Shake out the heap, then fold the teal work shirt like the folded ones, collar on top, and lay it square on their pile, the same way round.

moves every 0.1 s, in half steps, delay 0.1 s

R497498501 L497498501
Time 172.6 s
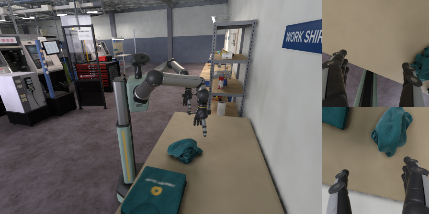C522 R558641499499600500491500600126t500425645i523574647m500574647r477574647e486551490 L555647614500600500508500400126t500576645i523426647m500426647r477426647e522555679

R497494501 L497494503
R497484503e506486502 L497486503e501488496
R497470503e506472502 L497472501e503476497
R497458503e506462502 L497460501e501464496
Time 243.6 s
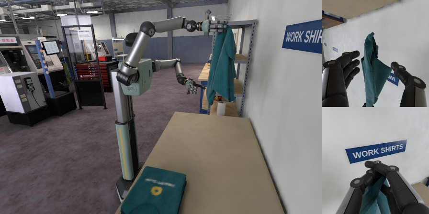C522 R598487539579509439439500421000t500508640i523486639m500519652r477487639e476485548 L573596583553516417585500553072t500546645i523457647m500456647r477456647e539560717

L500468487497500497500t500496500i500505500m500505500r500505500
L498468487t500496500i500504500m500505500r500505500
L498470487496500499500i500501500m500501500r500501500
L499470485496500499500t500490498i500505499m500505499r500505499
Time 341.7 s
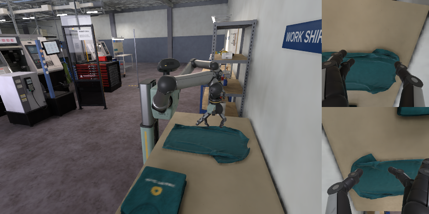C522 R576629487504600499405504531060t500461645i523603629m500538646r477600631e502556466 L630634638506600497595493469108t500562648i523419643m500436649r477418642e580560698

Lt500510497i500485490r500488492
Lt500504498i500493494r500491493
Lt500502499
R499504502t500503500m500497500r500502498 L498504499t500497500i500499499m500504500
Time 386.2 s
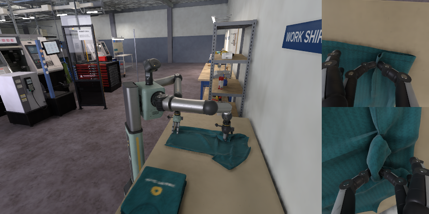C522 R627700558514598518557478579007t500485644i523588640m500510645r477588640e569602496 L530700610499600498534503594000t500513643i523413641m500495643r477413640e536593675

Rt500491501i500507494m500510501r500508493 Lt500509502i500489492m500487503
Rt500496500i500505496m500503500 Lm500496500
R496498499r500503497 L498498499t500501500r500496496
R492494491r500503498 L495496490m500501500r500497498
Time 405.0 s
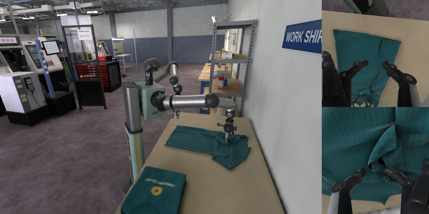C522 R625698548500600500554500584044t500468645i523603629m500530646r477603629e573595505 L531657599500600500530500595031t500525645i523399631m500476647r477397629e525562670

R497510501
hold
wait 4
R499496502
hold
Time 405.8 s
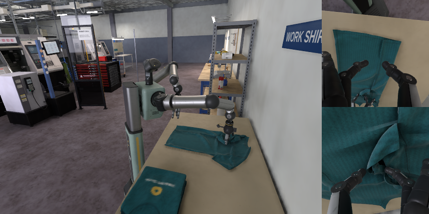C522 R625700548500600500554500584044t500468645i523603629m500530646r477603629e573596505 L530657599500600500530500595031t500525645i523399631m500476647r477397629e525562670

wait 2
Rt500503500m500497500
Rt500505499i500499501m500492498r500499501
Rt500515497i500495504m500478494r500494505
Rt500523493i500494505m500467487
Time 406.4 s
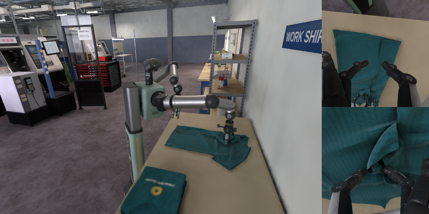C522 R626699548500600500554500584037t500471644i523602629m500526646r477603629e573596505 L530657599500600500530500595031t500525645i523399631m500476647r477397629e525562670

Rt500529489i500494505m500462481r500494505
Rt500521492i500494505m500476489r500494505
Rt500513496i500494505m500489497r500494505
Rt500508499i500493505m500495501r500493505
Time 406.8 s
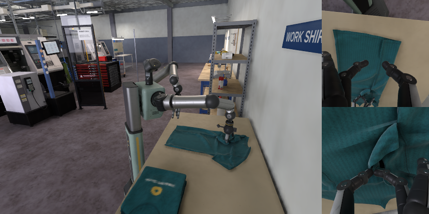C522 R626699548500600500554500584000t500486641i523595635m500503638r477595635e573596505 L530657599500600500530500595031t500525645i523399631m500476647r477397629e525562670

Rt500514495i500493504m500487495r500493504
Rt500514495i500494504m500488495r500495503
Rt500522489i500494504m500476486r500494503
Ri500493504r500493504
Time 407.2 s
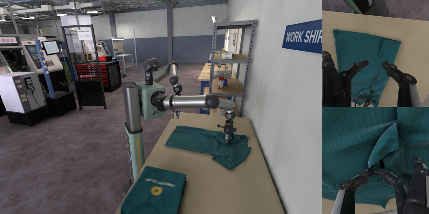C522 R626699548500600500554500584000t500487643i523588640m500504641r477588640e573596505 L530657599500600500530500595031t500525645i523399631m500476647r477397629e525562670

Rt500525486i500497502m500471481
Rt500526485m500470480r500494503
Rt500527485i500499500
Ri500500499
Ri500499500m500470479r500498501
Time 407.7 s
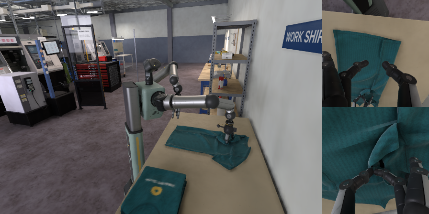C522 R626699548500600500554500584000t500487643i523583643m500503641r477580644e573596505 L530657599500600500530500595031t500525645i523399631m500476647r477397629e525562670

Rt500527484i500497501
Ri500495502m500469479
hold
hold
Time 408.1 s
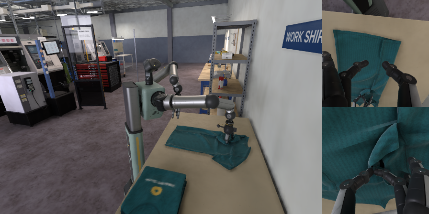C522 R626699548500600500554500584000t500488643i523579644m500503641r477578645e573596505 L530657599500600500530500595031t500525645i523399631m500476647r477397629e525562670

R499490504500498500500
R500480506
R503468511500496500500
R504462514500494500500
R507460517500492500500
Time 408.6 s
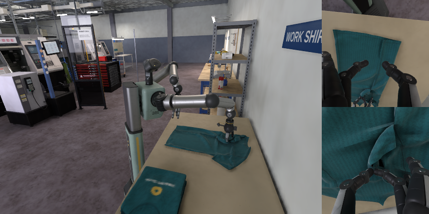C522 R626696549500600500553500585000t500488643i523578645m500503641r477578645e573594506 L530657599500600500530500595031t500525645i523399631m500476647r477397629e525562670

R507462517500494500500
R508462521500494500500
R509464524500492500500
R511466525500492500500
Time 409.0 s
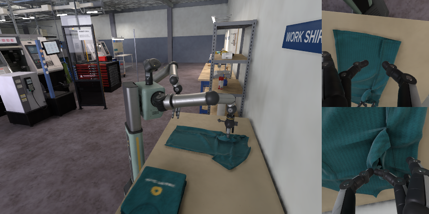C522 R628688553500600500548500588000t500488643i523578645m500503641r477578645e574590509 L530657599500600500530500595031t500525645i523399631m500476647r477397629e525562670

R510466526500492500500
R512468527500494500500
R514470530500494500500
R514472530500494500500
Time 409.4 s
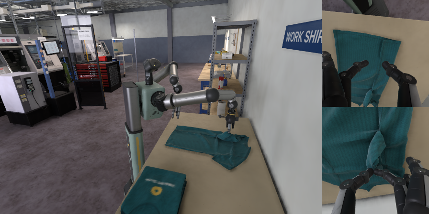C522 R632680559500600501543500590000t500488643i523578645m500503641r477578645e576587516 L530657599500600500530500595031t500525645i523399631m500476647r477397629e525562669

R514472530500494500500m500469478
R515476532499492497500
R514478534499492497500
R514482536500494500500
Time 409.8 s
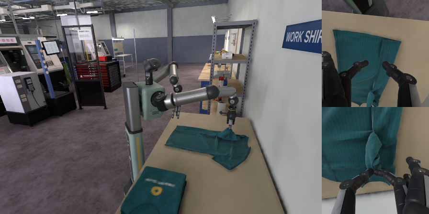C522 R635676565500600500538500592000t500488643i523578645m500503641r477578645e577585522 L530657599500600500530500595031t500525645i523399631m500476647r477397629e525562669

R514486536500494500500
R513492538500494500500
R513496538500494500500
R513498540500494500500
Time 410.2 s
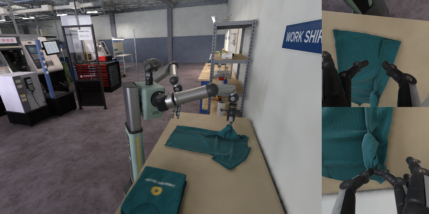C522 R640673574500600500533500594000t500488643i523578645m500503641r477578645e580585534 L530657599500600500530500595031t500525645i523399631m500476647r477397629e525562669

R514498540501496498500
R513498540501496498500
R511498539501496498500
R513496540500496500500
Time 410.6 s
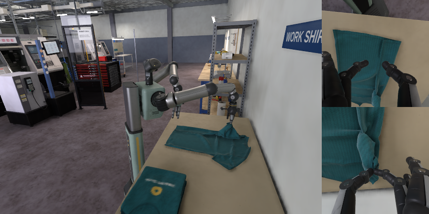C522 R643673582500600501530499595000t500488643i523578645m500503641r477578645e580586542 L530657599500600500530500595031t500525645i523399631m500476647r477397629e525562669

R511496539498496499500
R506498533499496497500
R503498522
R501496511
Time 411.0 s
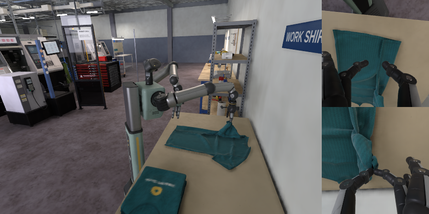C522 R646673590501600500527500596000t500488643i523578645m500503641r477578645e580588555 L531657599500600500530500595031t500525645i523399631m500476647r477397629e525562669

hold
hold
hold
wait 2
R494498500
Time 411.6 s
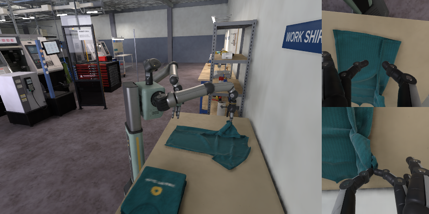C522 R646673591501600500527500596000t500488643i523578645m500503641r477578645e580588556 L530657599500600500530500595031t500525645i523399631m500476647r477397629e525562669

hold
hold
hold
Re498498512
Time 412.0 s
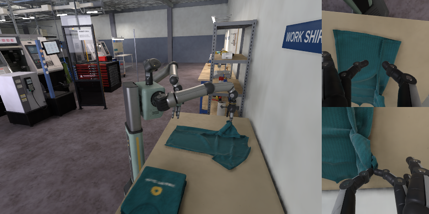C522 R646673591501600500527500596000t500488643i523578645m500503641r477578645e580588555 L530657599500600500530500595031t500525645i523399631m500476647r477397629e525562669

hold
Re497490510
R496498501
R498492508499498497500
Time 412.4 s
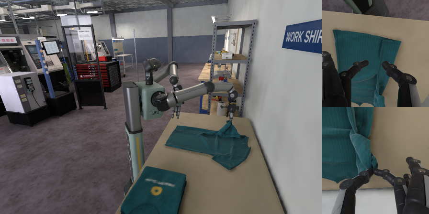C522 R646673591501600500527500596000t500488643i523578645m500503641r477578645e580586556 L531657599500600500530500595031t500525645i523399631m500476647r477397629e525562669

R501488517495498494500
R504482527492498491500
R504482533488496490500
R504482535488496490500
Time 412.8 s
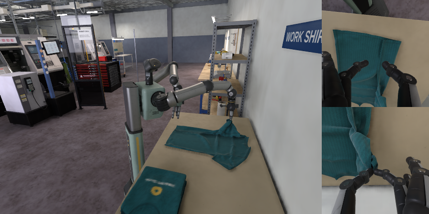C522 R648670595505600496526502597000t500488643i523578645m500503641r477578645e579585560 L531657599500600500530500595031t500525645i523399631m500476647r477397629e525562669

R503486537489496488500
R506490535489496488500
R507496536489496488500
R507498538487496488500
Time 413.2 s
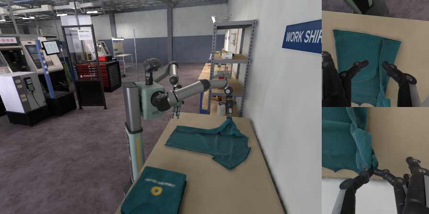C522 R650668604515598487523509597000t500488643i523578645m500503641r477578645e575587574 L530657599500600500530500595031t500525645i523399631m500476647r477397629e525562669

R505500537487496488500
R505502537489494488500
R504504533491494489500e479552560
R500504525493496489500e479558554
